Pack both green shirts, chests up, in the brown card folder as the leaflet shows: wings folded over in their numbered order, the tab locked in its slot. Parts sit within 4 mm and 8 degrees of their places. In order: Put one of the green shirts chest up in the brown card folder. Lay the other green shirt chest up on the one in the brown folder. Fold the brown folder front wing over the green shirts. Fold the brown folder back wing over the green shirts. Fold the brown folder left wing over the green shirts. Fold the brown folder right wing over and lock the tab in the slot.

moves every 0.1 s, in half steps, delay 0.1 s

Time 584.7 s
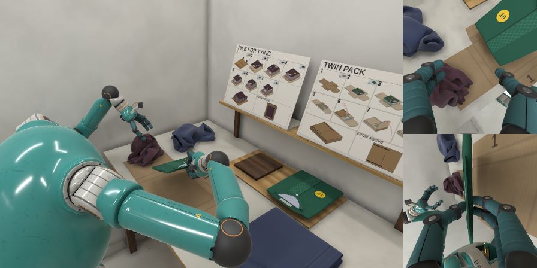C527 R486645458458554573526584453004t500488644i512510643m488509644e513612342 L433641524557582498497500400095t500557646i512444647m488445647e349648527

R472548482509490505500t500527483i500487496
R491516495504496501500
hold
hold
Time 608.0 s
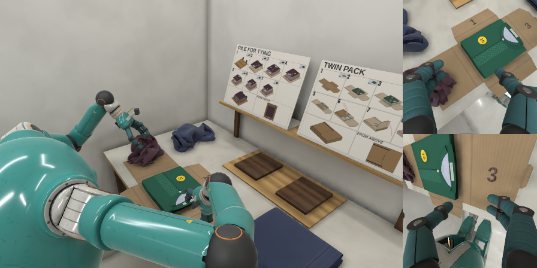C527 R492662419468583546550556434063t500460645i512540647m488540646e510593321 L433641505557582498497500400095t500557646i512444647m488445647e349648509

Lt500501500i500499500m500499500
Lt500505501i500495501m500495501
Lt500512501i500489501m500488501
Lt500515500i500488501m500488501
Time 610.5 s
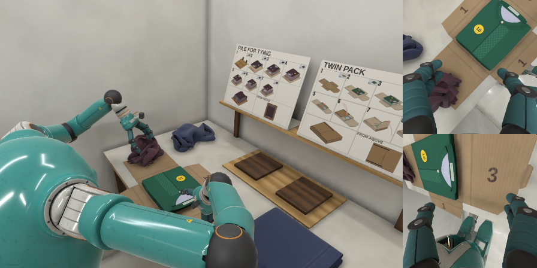C527 R492662419468583546550556434126t500425646i512574647m488574647e510593321 L434646507545589493472507404099t500560646i512443647m488443647e345635515

L508528517510530515500t500503500m500502500
L510532517510530515500t500493501i500511500m500511500e516474511
L509536521512530516500t500498500i500502500m500502500e514470510
L508538523513530514500t500494500i500503500m500503500
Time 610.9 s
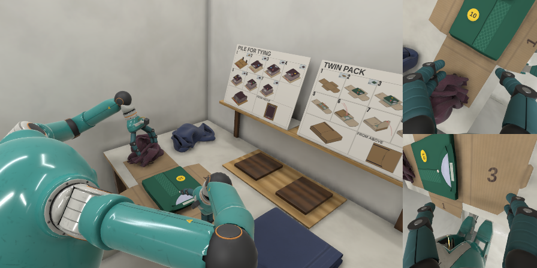C527 R492663419468583546550556434126t500425646i512574647m488574647e510593321 L436652510532594491449509414092t500557646i512448647m488448647e350631517

L510544524511532513500t500500499i500496500m500496500
L509552526510532515500
L509558526512530516500
L507572525513528514500
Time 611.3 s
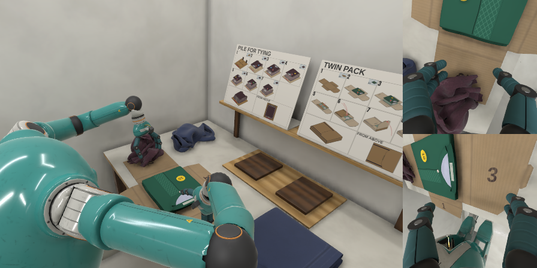C527 R492663419468583546550556434126t500425646i512574647m488574647e510593321 L437661515520598492431508428085t500552646i512450647m488450647e355629518

L509588521509524511500
L505584518506516508500
L501560513
L495532517
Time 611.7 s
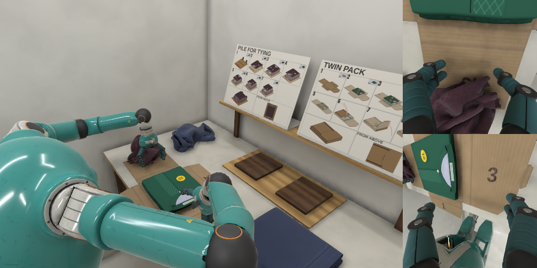C527 R492663419468583546550556434126t500425646i512574647m488574647e510593321 L438680520508600496417504444088t500553645i512448647m488448647e359633516

L490514528
L488504540
L487502546
L486502550
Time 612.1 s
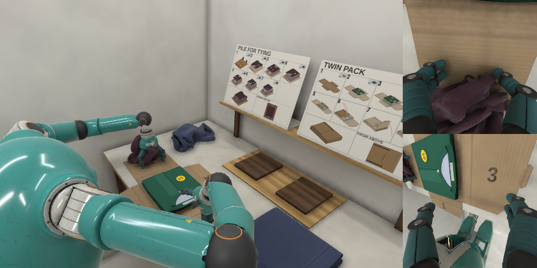C527 R492662419468583546550556434126t500425646i512574647m488574647e510593321 L437684526508600496417505445089t500554645i512448647m488448647e358633516

L484502549502500499500
L484502549t500498501
L486502550
L486502548t500497501e498500501
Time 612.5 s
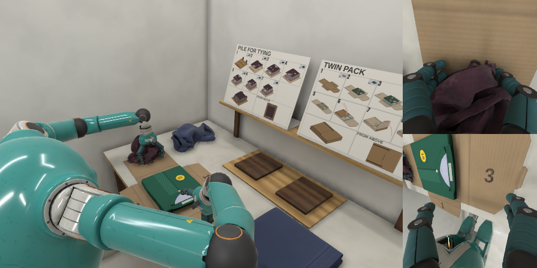C527 R492662419468583546550556434126t500425646i512574647m488574647e510593321 L434684535508600496417504445089t500555645i512448647m488448647e357631517

L487504544
L490500528t500497500
L496492505
L505478481
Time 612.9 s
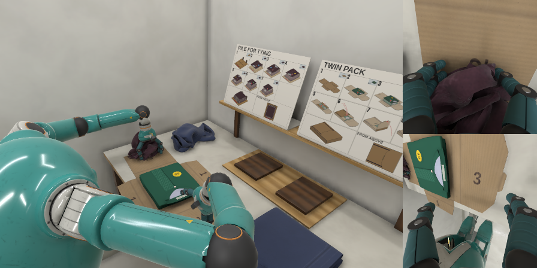C527 R492663419468583546550556434126t500425646i512574647m488574647e510593321 L431684544507600496417504445089t500554646i512448647m488448647e357630518

L512458460
L512458458t500501500
L507478477
hold
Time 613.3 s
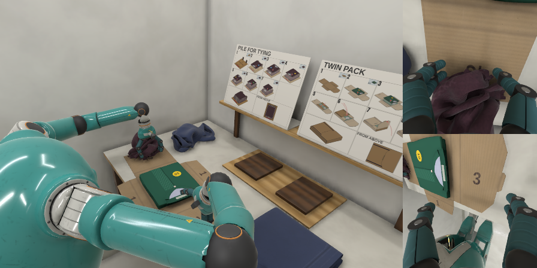C527 R492662419468583546550556434126t500425646i512574647m488574647e510593321 L433677538508600497417505445087t500552646i512448647m488448647e356628518

hold
hold
hold
hold
R499490502500486494500t500502501i500498501m500498501 Lt500495500i500504500m500504500
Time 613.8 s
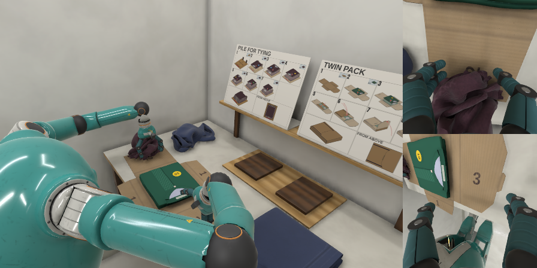C527 R492662419468583546550556434126t500425646i512574647m488574647e510593321 L433676537508600497417505445087t500553646i512448647m488448647e356628518

R500480506500472485500t500508503i500494502m500494502
R502482509501468484500t500503501i500497501m500498501 Lm500504500
R499490510501468484500t500508502i500494502m500494502 Li500504500m500504500
R499496512501468484500t500512503i500490503m500490503 Lt500499500i500504500m500504500
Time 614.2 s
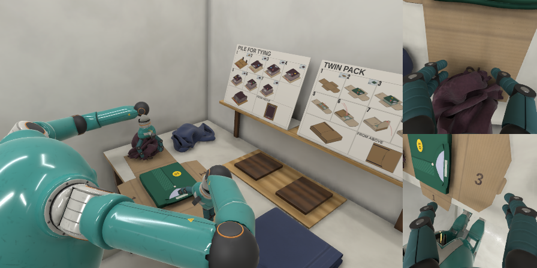C527 R492659420468586541565551444124t500430647i512570648m488570648e511594324 L433676537508600497417505445080t500548646i512451647m488451647e357628518

R500498515501468484500t500513503 Lt500503500i500499500m500499500
R498502514501468484500t500493497i500505498m500505498 Lt500494500i500505500m500506500
R498504514501468484500 Lt500498500i500502500m500502500
R498506516501468484500 Lt500492500i500506500m500506500
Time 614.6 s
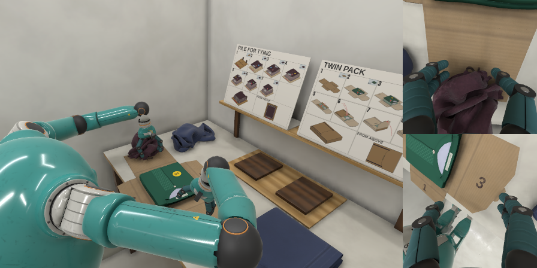C527 R492659422469589534581543460105t500440650i512562650m488562650e514598330 L433676537508600497417505445078t500549646i512453647m488453647e357628518

R498510516501468484500m500504498 Lt500482497i500515498m500514498
R498512516501468484500 Lt500498500i500503500m500503500
R497512518501468484500 Lt500505500i500497500m500496500
R499514518501468484500
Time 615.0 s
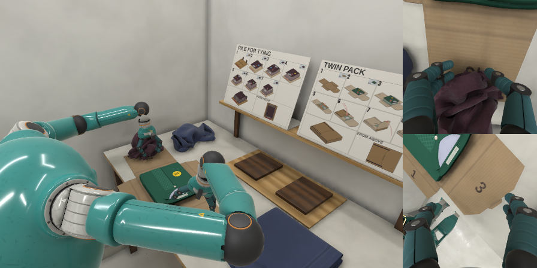C527 R491661426474593527594531485126t500427646i512572647m488572647e516602337 L433676537508600497417505445053t500535645i512464646m488464646e357628518

R498518516501468484500
R497518518501468484500 Lm500498500
R497520518501468484500
R497524518501468484500e505510535 L500508500500502500500i500499500
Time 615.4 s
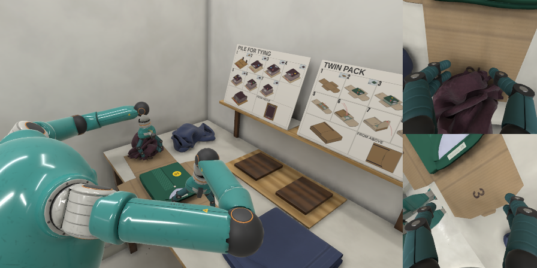C527 R491665429480596521598519509126t500427645i512572647m488572647e518606345 L433676537508600497417505445071t500545645i512457647m488456647e357628518

R497526518501468484500 L500516500499506502500
R496530520501468484500 L500522500498508501500
R497536518501468484500 L499522502498506501500
R497550518500468485500 L498524501499504502500
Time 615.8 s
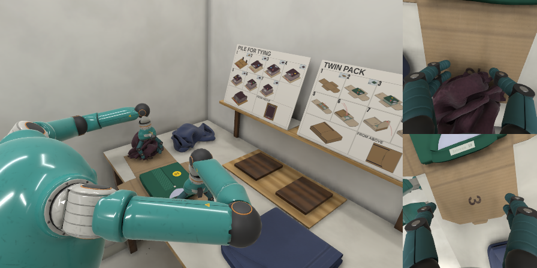C527 R491671433487598517594507533126t500427645i512572647m488572647e519609352 L433679537507600496415504448071t500545645i512457647m488456647e357629518

R496560515501472488500 L497522503
R497550510502484492500 L495516509
R499530502 L492508512
R500518500 L490502514
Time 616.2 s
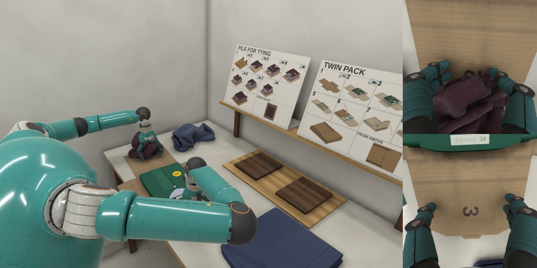C527 R490682436492598516586499551126t500427645i512572647m488572647e519615358 L432684538506600496414503449071t500545645i512456647m488456647e357631517

R498514499 L492500514
L495500511
R499512498 L499500504
R502510492501500498500
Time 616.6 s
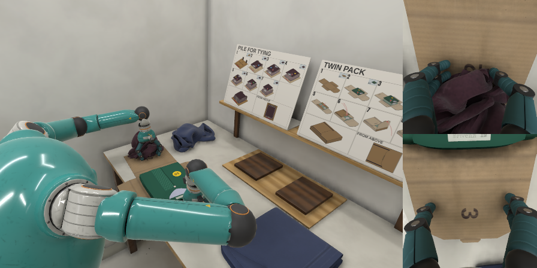C527 R491684437492598516586499551126t500426645i512572647m488572646e518616358 L431684541506600495414503449071t500545645i512456647m488456647e356630518

R506510485t500502501
R510510478501498498500
R513510475501496498500
R518510472499496498500t500504502m500498501
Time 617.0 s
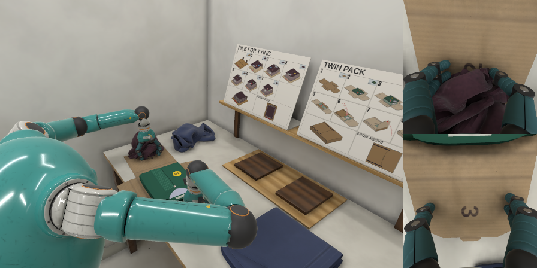C527 R491684435492598516586499552126t500425644i512572647m488574646e518616356 L430684541506600495414503449071t500545645i512456647m488456647e356630518

R518510472499496498500t500505502m500497501
R518510474501496498500t500506502
R515510475501496498500t500507503
R513510477m500496502
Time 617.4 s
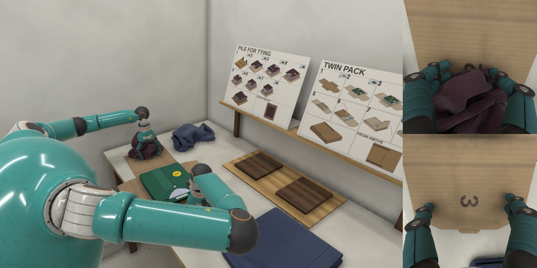C527 R494684431491598516584499554126t500424644i512572647m488574646e518614351 L430684541506600496414503449072t500545645i512456647m488456647e356630518

R511510482499498498500t500507503
R510510488t500508503
Rm500495502
hold
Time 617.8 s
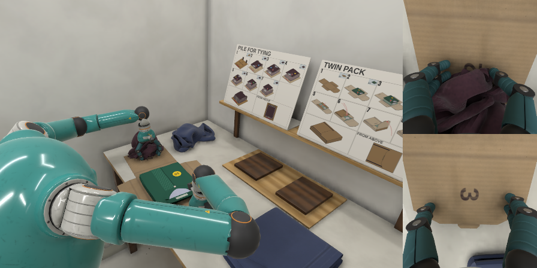C527 R496684428491598516583499555126t500425645i512572647m488573646e518613348 L430684541506600496414503449071t500545645i512456647m488456647e356630518

Rt500508502m500495501
hold
Rt500509502
Rt500509503 L502500501
Rm500495502 L504500501
Rt500509503m500494502
Rt500510503
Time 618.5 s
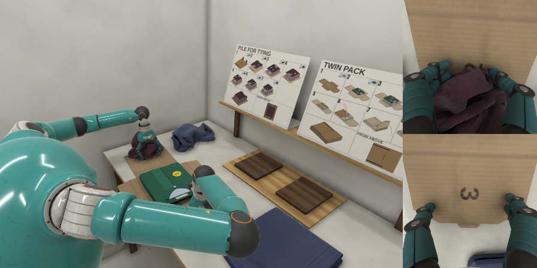C527 R496684428491598515583499555126t500426645i512572647m488573646e518613348 L431684541506600496414503449072t500545645i512456647m488456647e356630518

hold
Rt500510504
R504496493502506501500t500512502i500492500m500489501
R502472492505520505500t500514501i500489500m500486501
R500456494507532510500i500489499m500488500
R500458494509534513500t500505498i500490499m500490499
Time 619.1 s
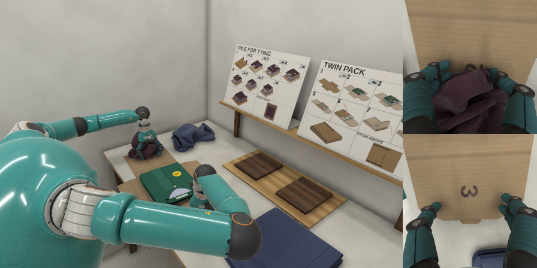C527 R496680427490598518588501547107t500438647i512563647m488561647e518611346 L431684541506600496414503449072t500545645i512456647m488456647e357630518

R498470493509534513500t500504499i500489499m500490499
R498478491506534514500t500505500i500488500m500489500
R498480491506534514500t500506500i500487499m500489499
R496482491508534515500t500508500i500494500m500494500e490476468
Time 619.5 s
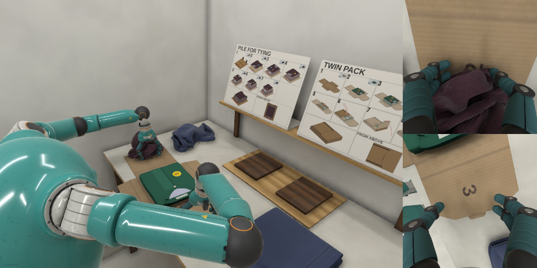C527 R496674426486596526596507525092t500443646i512552646m488551646e517606338 L431684541506600496414503449072t500545645i512456647m488456647e357630518

R498484491508534515500t500508500i500495499m500495499
R498486491506534514500t500509499
R498490491506534514500t500502500i500493499m500494499
R498490491509534513500t500514499i500485498m500486498
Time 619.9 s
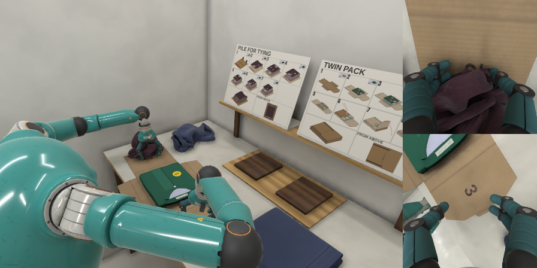C527 R495670424484592536598518497074t500453645i512544645m488543646e515602331 L431684541506600496414503449072t500545645i512456647m488456647e357630518

R496490491509534513500t500502499i500501500m500501500
R496492491506534514500t500507500i500497500m500497500
R499494489506534514500t500497499i500508501m500507501
R497494489506534514500
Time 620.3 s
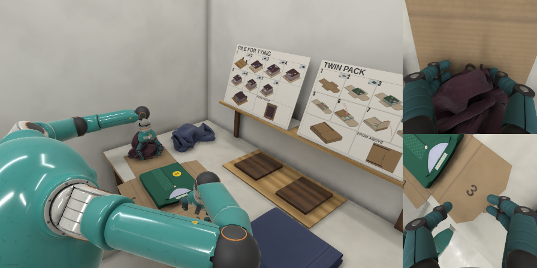C527 R495668422486588545592529473063t500459645i512538645m488538645e512598325 L431684541506600496414503449072t500545645i512456647m488456647e357630518

R496494491508534515500t500497499
R496496491509534513500
R496498491507534512500
R498498491506534514500
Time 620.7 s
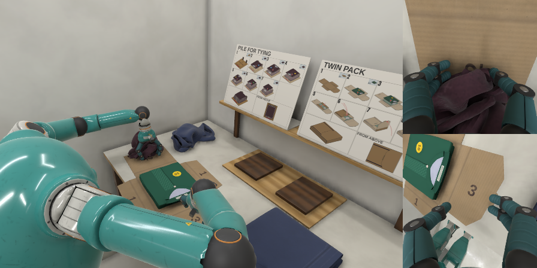C527 R494666420490584554578540452069t500456644i512543645m488542646e509594319 L431684541506600496414503449072t500545645i512456647m488456647e357630518

R496498491508534515500
R496500491508534515500
R496502491506534514500
R496504491507532512500
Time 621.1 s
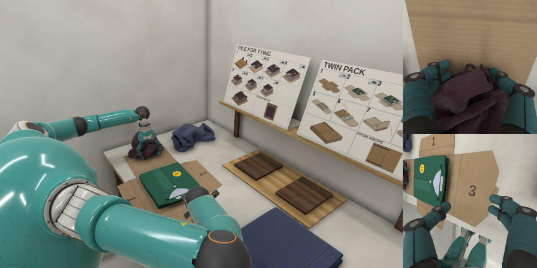C527 R494666418496580560559550437069t500456644i512543645m488542646e506591316 L431684541506600496414503449072t500545645i512456647m488456647e357630518

R498506493505528512500 L500502500
R499504496504522509500e495518488
R499504498505516505500e493536481 L500504500
R499506496503514505500e491550474 L500504500e500500500
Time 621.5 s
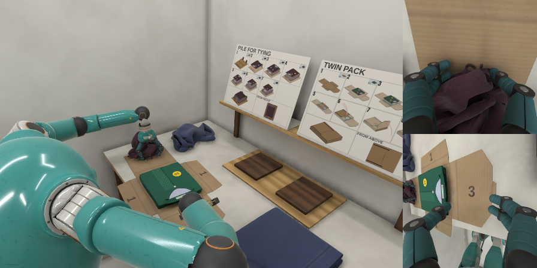C527 R493667417502578563542557429069t500456644i512543645m488542646e505591313 L431684541506600496414503449072t500545645i512456647m488456647e357630518

R498504499503512505500e487574471 L500506500e499506498
R501504498503512505500e477610462
R503508497503512503500e461650462 L500508500
R505516497503514503500e443680475
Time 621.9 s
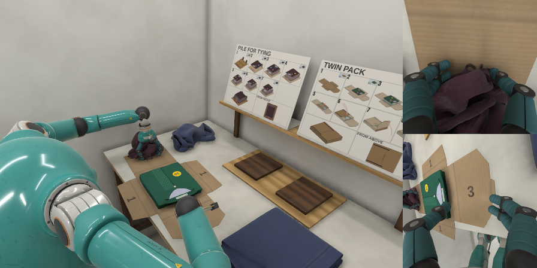C527 R493668416505576565533560427070t500456644i512543645m488542646e502608307 L431684541506600495414503449072t500545645i512456647m488456647e357630517

R503522497503516505500e436660492 L500510500
R501524496502518507500e446604499
R501520498503514505500e466554501 Lt500499501
Re485522502 L498510499
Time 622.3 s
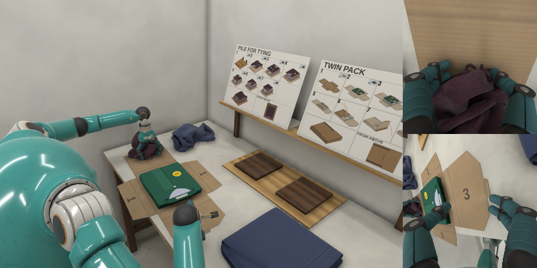C527 R494673415509575566522563425070t500456644i512543645m488542646e489640303 L431684541506600495414502449072t500546645i512456647m488456647e357630517

hold
hold
L500512500
hold
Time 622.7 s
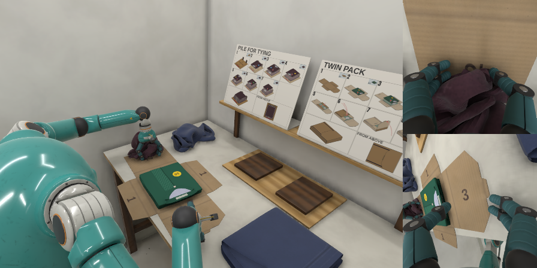C527 R494674415510575566521563425070t500456644i512543645m488542646e487643303 L431684541505600495414502449071t500545646i512456647m488456647e357630517

hold
hold
Lt500499500
hold
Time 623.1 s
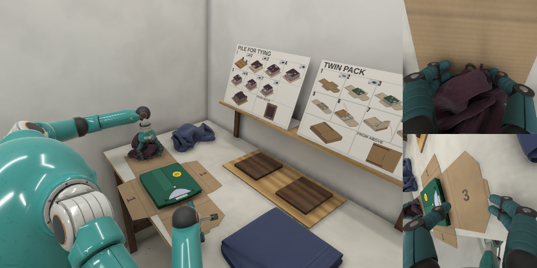C527 R494674415510575566521563425070t500456644i512543645m488542646e487643303 L431684541505600495414502449072t500545646i512456647m488456647e358630517

hold
hold
hold
L498510501
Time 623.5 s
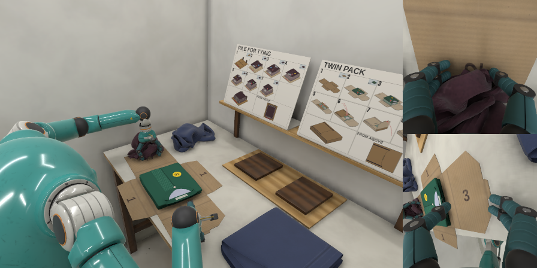C527 R494674415510575566521563425070t500456644i512543645m488542646e487643303 L431684541505600495414502449071t500545645i512456647m488456647e358631517

hold
hold
hold
hold
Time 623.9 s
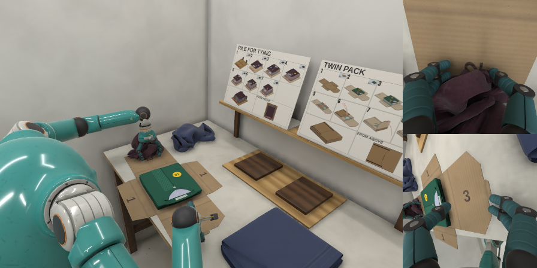C527 R494674415510575566521563425070t500456644i512543645m488542646e487642303 L431685541505600495414502449071t500544645i512456647m488456647e358631517

Lt500501501
hold
hold
hold
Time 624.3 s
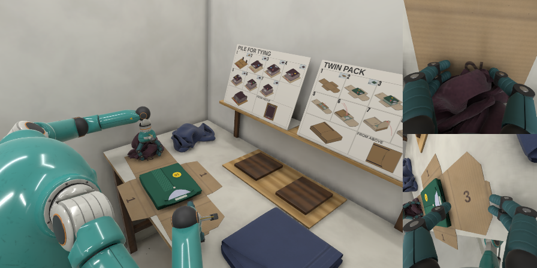C527 R494674415510575566521563425070t500456644i512543645m488542646e487642303 L431684541505600495414502449071t500545645i512456647m488456647e358630517

hold
hold
hold
hold
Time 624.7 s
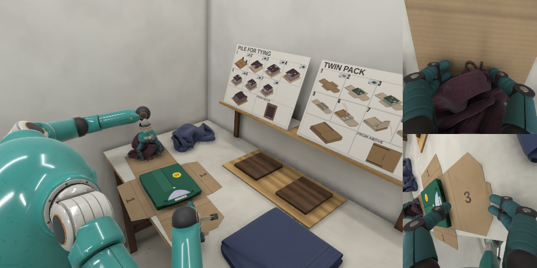C527 R494674415510575566521563425070t500456644i512543645m488542646e487642303 L431684541505600495414502449072t500545646i512456647m488456647e358630517

hold
hold
hold
hold
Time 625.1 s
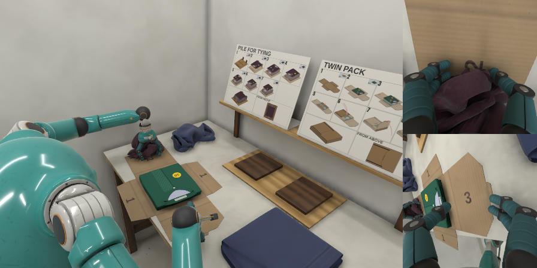C527 R494674415510575566521563425070t500456644i512543645m488542646e487642303 L431684541505600495414502449072t500546645i512456647m488456647e358630517

Lt500499501
hold
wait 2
Lt500499500
hold
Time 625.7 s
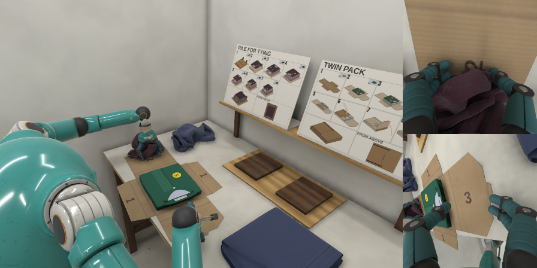C527 R494674415510575566521563425070t500456644i512543645m488542646e487642303 L431684541505600495414502449072t500545646i512456647m488456647e358630517

hold
hold
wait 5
R498496499496486505500 L499502502500500500500
R497494497492474512500
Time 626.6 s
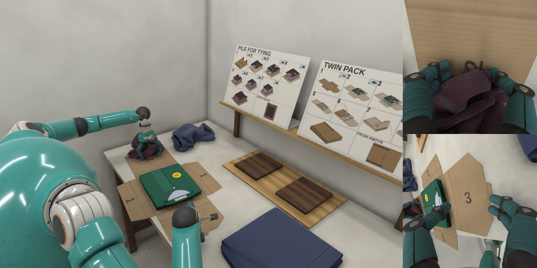C527 R494674415510575566521563425070t500456644i512543645m488542646e487642303 L431684541505600495414502449072t500545646i512456647m488456647e358630517

R497492495492470514500
R496494493492468514500 L500500500t500499500
R493496494492468514500
R491500493492470514500
